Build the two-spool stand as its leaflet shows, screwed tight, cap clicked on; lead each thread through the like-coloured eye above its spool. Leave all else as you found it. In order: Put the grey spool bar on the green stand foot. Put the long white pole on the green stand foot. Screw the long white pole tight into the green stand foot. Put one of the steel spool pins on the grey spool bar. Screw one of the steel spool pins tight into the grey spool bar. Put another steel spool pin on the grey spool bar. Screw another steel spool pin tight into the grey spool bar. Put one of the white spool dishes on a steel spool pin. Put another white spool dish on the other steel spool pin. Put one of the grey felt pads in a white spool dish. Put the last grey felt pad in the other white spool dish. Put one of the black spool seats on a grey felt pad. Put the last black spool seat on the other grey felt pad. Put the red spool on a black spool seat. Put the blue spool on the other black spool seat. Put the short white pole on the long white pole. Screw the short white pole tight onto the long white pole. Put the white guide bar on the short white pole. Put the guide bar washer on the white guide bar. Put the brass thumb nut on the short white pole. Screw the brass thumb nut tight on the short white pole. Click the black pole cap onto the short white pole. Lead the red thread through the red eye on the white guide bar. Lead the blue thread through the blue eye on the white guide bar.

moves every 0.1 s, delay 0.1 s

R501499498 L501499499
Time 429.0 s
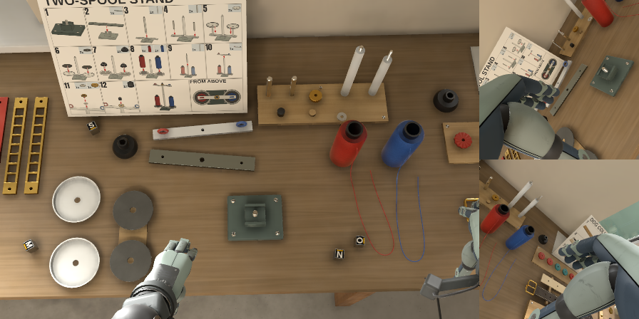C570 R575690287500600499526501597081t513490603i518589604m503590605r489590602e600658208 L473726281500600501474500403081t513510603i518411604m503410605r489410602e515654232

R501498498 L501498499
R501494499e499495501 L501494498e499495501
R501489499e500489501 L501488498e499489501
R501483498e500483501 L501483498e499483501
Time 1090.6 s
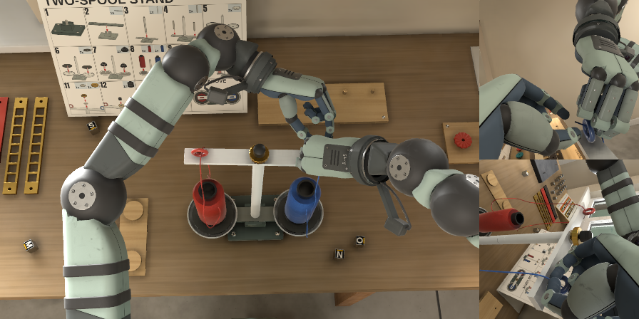C570 R527697321503591542400500508000t515533590i517541592m505537558r492534552e608663268 L526690329540557428413547488006t513474605i513447605m506463562r492466555e445688304

L499501494
L499500496
hold
hold
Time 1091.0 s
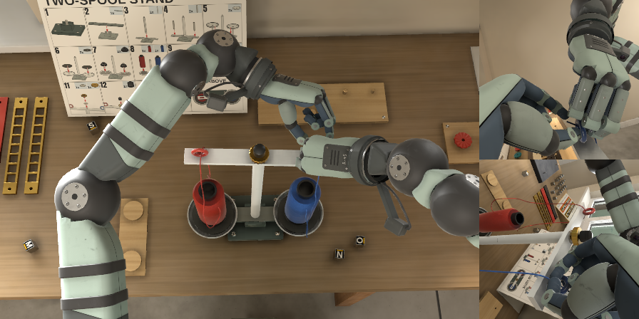C570 R527697321503591542400500508000t515533590i517541592m505537558r492534552e608663268 L526690327540557428413547488006t513474605i513447605m506463562r492466555e442689304

Lt500498500i500502500
Lt500495500i500505500
Lt500495500
Lt500495500i501505500
Lt500495500i501505500
Lt500495500i501505500
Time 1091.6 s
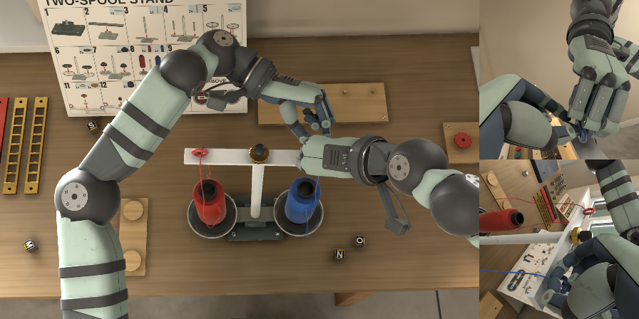C570 R527697321503591542400500508000t515533590i517541592m505537558r492534552e608663268 L526690327540557428413547489000t513470605i513452606m506463562r492466555e442689304

Lt500495500i500505500
Lt500494500i501506499
Lt500494499i501506498
Lt500494499i501504499
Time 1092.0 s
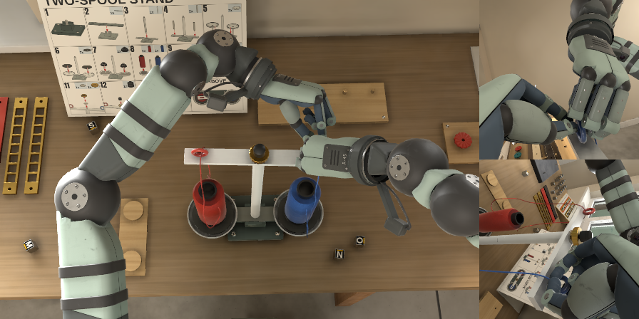C570 R527697321503591542400500508000t515533590i517541592m505537558r492534552e608663268 L526690327540557428413547489000t513466605i514456606m506463562r492466555e442689304

Lt500494498i500504499m500500499r500500499
Lt500493498m500500498r500500498
hold
Lm500500498
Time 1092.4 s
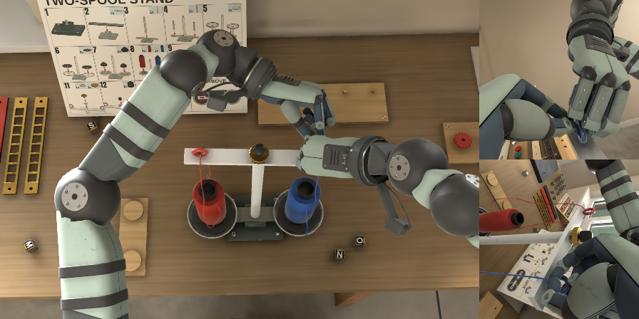C570 R527697321503591542400500508000t515533590i517541592m505537558r492534552e608663268 L526690327540557428413547489000t512465606i514457605m506463561r492466554e442689304

Lr500500499
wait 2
L499499501e508498500
L499498503
L500497504
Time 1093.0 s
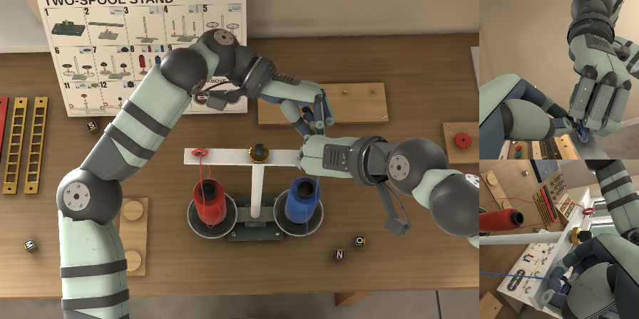C570 R527697322503591542400499509000t515533590i517541592m505537558r492534552e608663268 L526690328540557428413547489000t513465606i514457605m506463559r492466553e443689304

L499496506
L499496506
Ri500498499 L499497504
hold
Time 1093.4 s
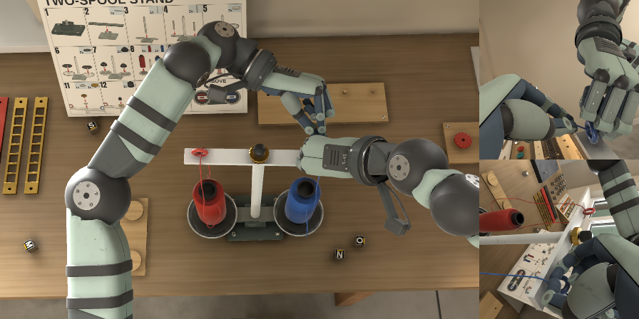C570 R527697321503591542400500508000t514532590i517541591m505537558r492534552e608663268 L526689330540557428413547488000t512465606i514457605m506463559r492466553e447687304

hold
Ri500500499
hold
hold
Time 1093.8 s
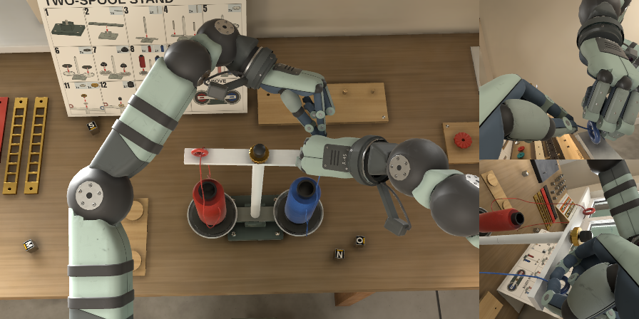C570 R527697321503591542400500508000t514532591i517541591m505537558r492534552e608663268 L526689331540557428413547489000t512465605i514457605m506463559r492466553e448687304

hold
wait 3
R499498495t500501499m500500501 L498499503503499501500
R500495491t500498499i499504500m500500502r500500501 L497498509506497501500
R504490488t500494500i499510501m500500503r500500502 L496496513510496502500
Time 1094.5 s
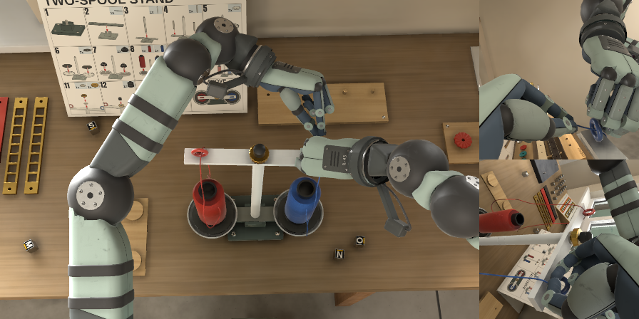C570 R527696321503591542400500508000t514532590i517542591m505536559r492534552e608663268 L526689332540559430412547489000t512465605i514457605m506463559r492466553e448686303

R508487488t500492501i498512501m500500503r500500503 L495496516512495502500
R516487490t500494501 L494496518513494503500
R525490492 L494497518513494503500
R531492494 L494499518513495503500
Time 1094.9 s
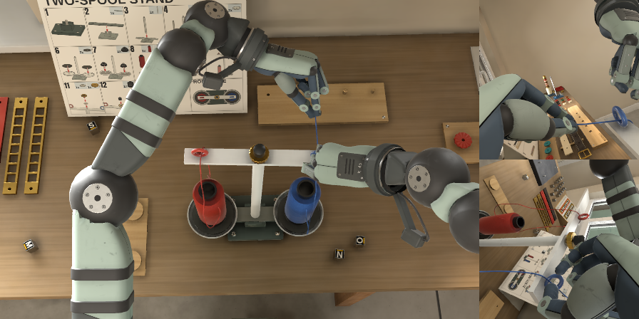C570 R534691316503591542400499508008t514525591i515554592m505536562r492534555e612663262 L524687342543573447411545490000t512465605i514457605m506463559r492466553e451680301

R532494495e515512490 L493503518512496503500
R528495497 L491510519512496503500
R521497498 L488516519513496504500
R511498498 L486522519512496504500
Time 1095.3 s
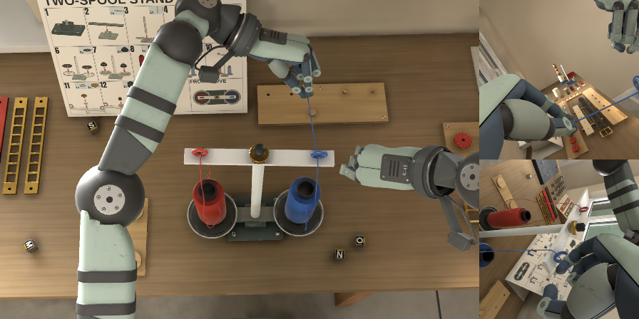C570 R545689315503591542400499508008t514525591i514555592m505536562r492534556e617667258 L521691349542582461410543492000t512465605i514457605m506463559r492466553e453678301

L485523518511497504500
L486525518511497504500
L487525518511497504500
L488525517511497504500
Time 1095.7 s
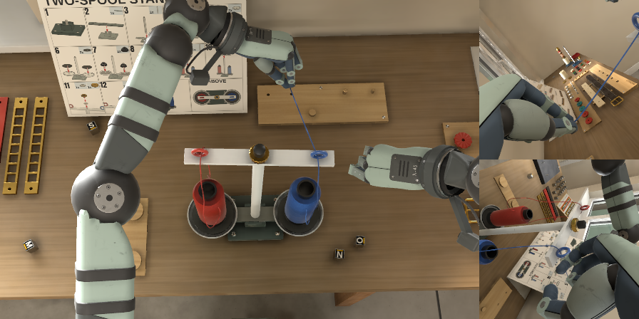C570 R547689315503591542400499508008t514525591i514555592m505536562r492534556e618668257 L515701359538590478408538495000t512465605i514457605m506463559r492466553e451679302

L487525517511497503500
L486525517511497503500
L487525516510497504500
L490520513509498503500
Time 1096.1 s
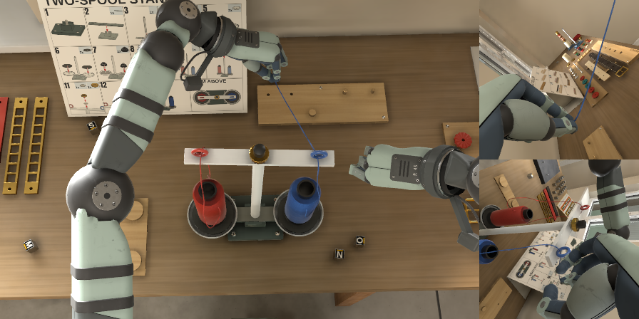C570 R547689315503591542400499508008t514525591i514555592m505536562r492534556e618668257 L510713368533594495406533497000t512465605i514457605m506463559r492466553e448683303

L492515510507498502500
L495507504
R499499498 L497502500501500501500
hold
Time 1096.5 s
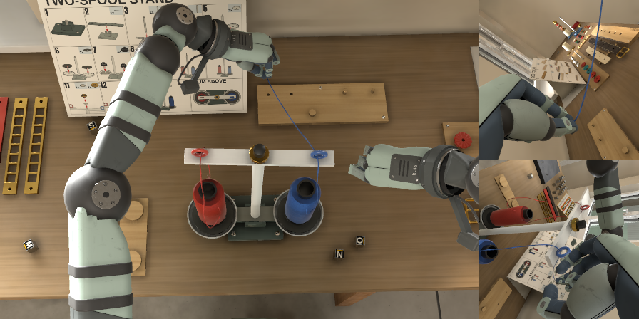C570 R547689315503591542400499508008t514525591i514555592m505536562r492534556e618668257 L508717372531595501405532497000t512465605i514457605m506463559r492466553e447684303

hold
hold
hold
hold
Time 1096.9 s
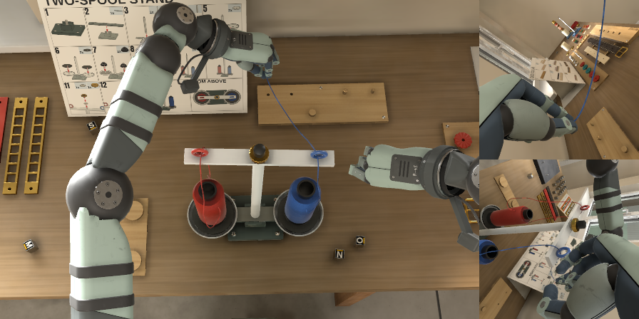C570 R547689315503591542400499508008t514525591i514555592m505536562r492534556e618668257 L507717372531595501405531497000t512465605i514457605m506463559r492466553e448684303

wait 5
Lt500500499i500499500m500500501r500500501
Lt500507500i499491501m499500502r500500502
Lt500511499i498488500m499500503r500501503
Lt501511499i499489499
Lt500507499m500500501r500500501
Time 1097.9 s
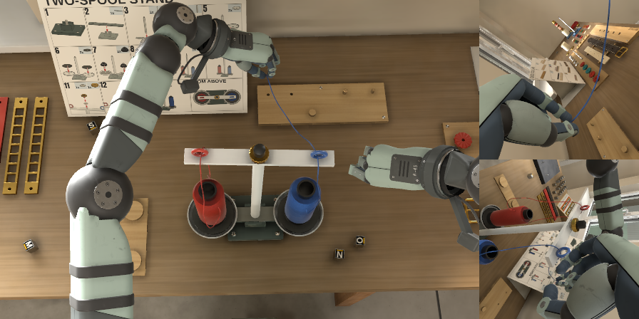C570 R547689315503591542400499508008t514525591i514555592m505536562r492534556e618668257 L507717372531595501405531497000t512470605i513451606m505463561r492466555e448684303

Li500497500
hold
hold
hold
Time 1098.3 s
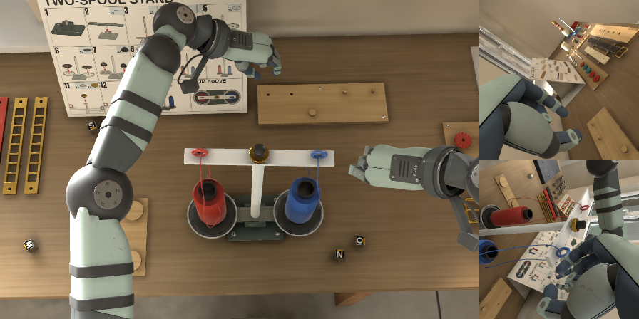C570 R547689315503591542400499508008t514525591i514555592m505536562r492534556e618668257 L507717372531595501405531497010t513476604i513444605m505463562r492466556e448684303

hold
hold
hold
hold
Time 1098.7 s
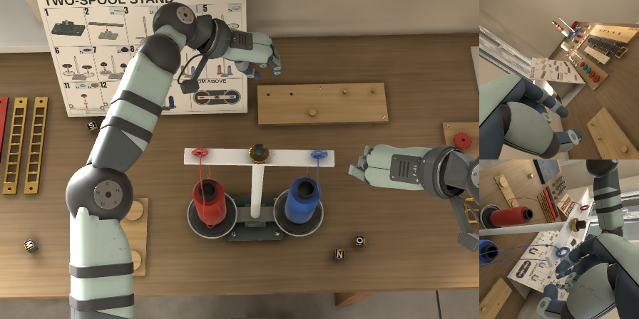C570 R547689315503591542400499508008t514525591i514555592m505536562r492534556e618668257 L507717372531595501405531497010t512477604i513445605m505463562r492466556e448684303

hold
hold
hold
hold
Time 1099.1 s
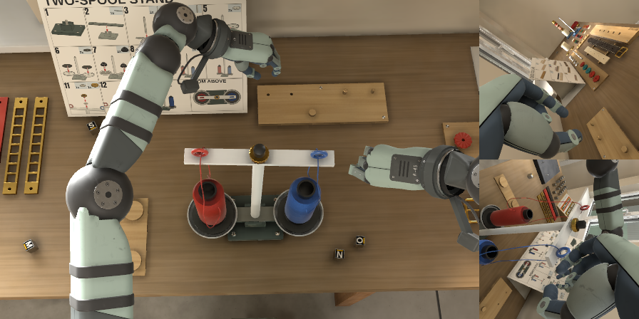C570 R547689315503591542400499508008t514525591i514555592m505536562r492534556e618668257 L507717372531595501405531497010t512477604i513445605m505463562r492466556e448684303

hold
hold
hold
hold
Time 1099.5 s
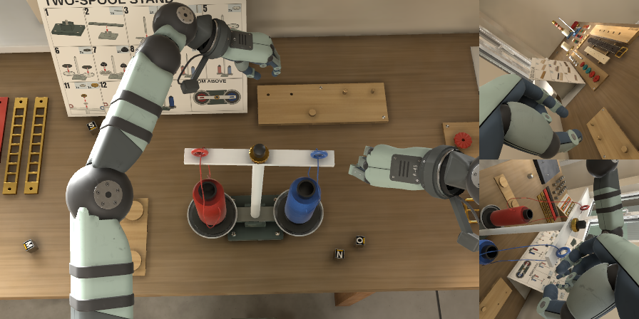C570 R547689315503591542400499508008t514525591i514555592m505536562r492534556e618668257 L507717372531595501405531497010t512477604i513445605m505463562r492466556e448684303

R500500500 L498498498
R504503504498499501500 L492492498
R509508511495499503500 L482486496
R515514519492499505500 L468486490500499500500
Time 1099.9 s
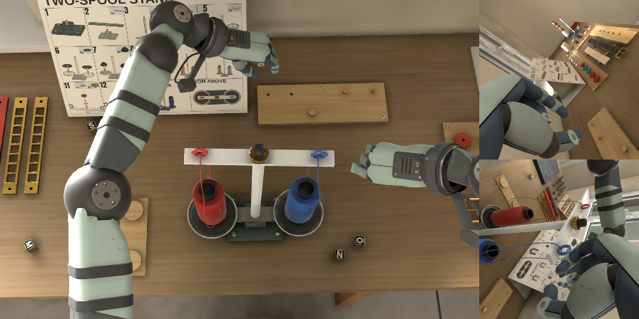C570 R548690316502592540400498508008t514525591i514555592m505536562r492534556e619669257 L505715372531595502405531497010t512477604i513445605m505463562r492466556e448684303

R520518525490498507500 L457490483500499501500
R523521529488498508500 L449494478500498501500
R525522531488498508500 L448496476500498501500
R526523532488498508500 L448497475500498501500e458494478
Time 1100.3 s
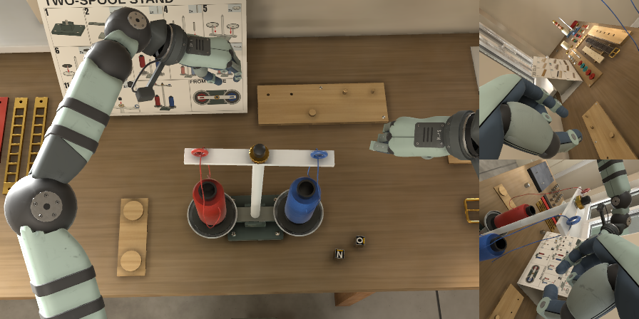C570 R557698327491596525401489506008t514525591i514555592m505536562r492534556e619673261 L487712365530595502405530495010t512477604i513445605m505463562r492466556e431677297

R526523531488498508500 L448497476500498501500e463496477
R525522529488498508500 L448497476
R522520526489498507500 L448497476499499501500
R516515519493498505500 L448497476499498502500
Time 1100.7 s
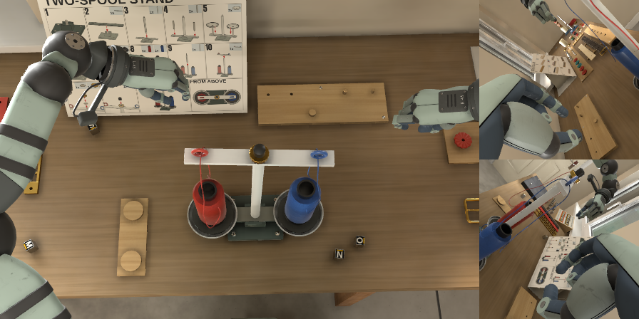C570 R568708340478597507403478506008t514525591i514555592m505536562r492534556e615674271 L466711355529596503405529493010t512477604i513445605m505463562r492466556e413674286

R510509512496499503500 L448497476
R505503504498500501500 L451497476500498501500
R502500500 L455497478500498501500
L465498483
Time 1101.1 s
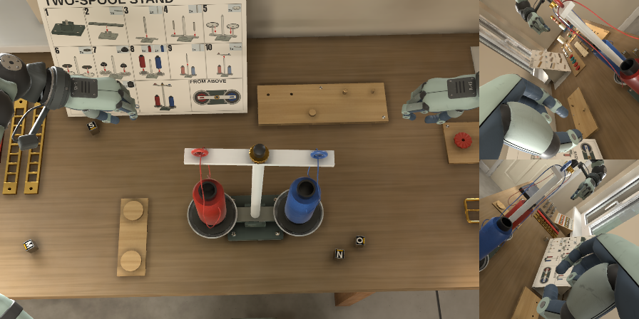C570 R571712344474597501404474506008t514525591i514555592m505536562r492534556e608673278 L442710344527596504404528489010t512477604i513445605m505463562r492466556e400671271

L477498489
L489499495
L497499498500500501500
hold
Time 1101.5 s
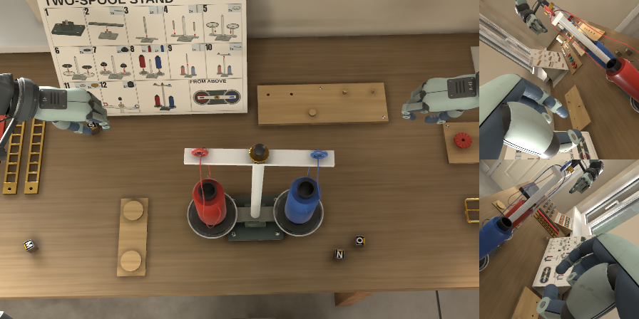C570 R571712344475597501403475506008t514525591i514555592m505536562r492534556e608673278 L436710342527596504404527489010t512477604i513445605m505463562r492466556e398671268

hold
hold
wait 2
L501500499
hold
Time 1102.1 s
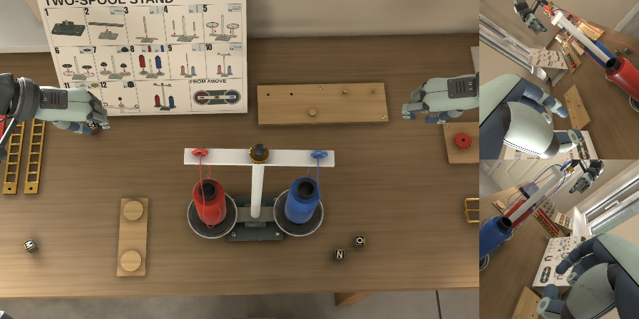C570 R571712344475597501403475506008t514525591i514555592m505536562r492534556e608673278 L436710342526596504404527489010t512477604i513445605m505463562r492466556e399670268

hold
hold
hold
hold
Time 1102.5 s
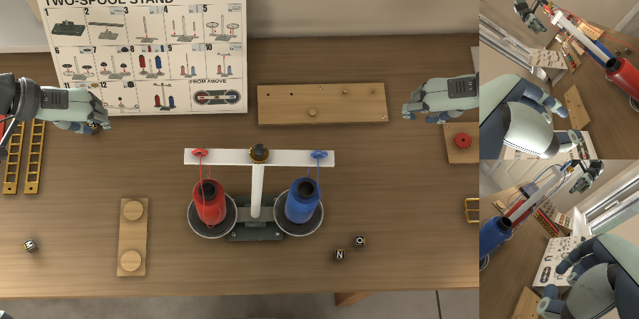C570 R571712344475597501403475506008t514525591i514555592m505536562r492534556e608673278 L436710342526596504404527489010t512477604i513445605m505463562r492466556e398670268

hold
hold
hold
hold
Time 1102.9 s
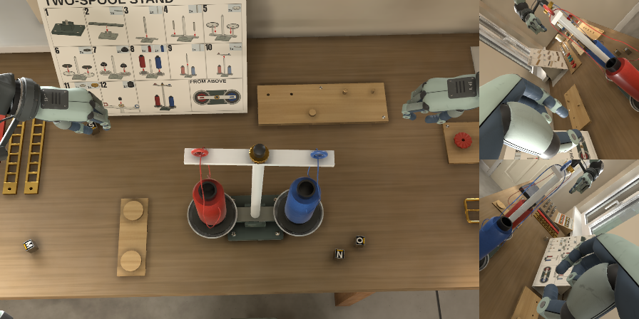C570 R571712344475597501403475506008t514525591i514555592m505536562r492534556e608673278 L436710342526596504404527489010t512477604i513445605m505463562r492466556e398670268

done
